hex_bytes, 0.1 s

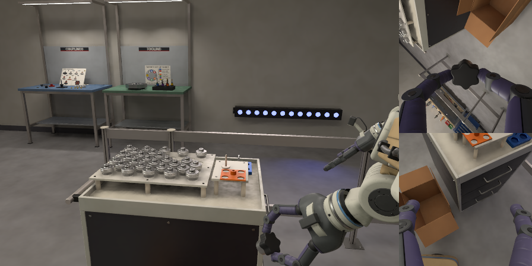R 444 351 903, -55 71 45, 63 0 77, 126, tips 0 -75 146, 0 74 147. L 139 351 478, -51 71 49, 20 65 -73, 33, tips 0 25 145, 0 -25 146. Base. Camera 623, 0 27 96, 100 0 0

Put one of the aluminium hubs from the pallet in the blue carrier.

7FF80F80680080080000080080080080080080080C7F6802800800800DBC800800800800800800816688881
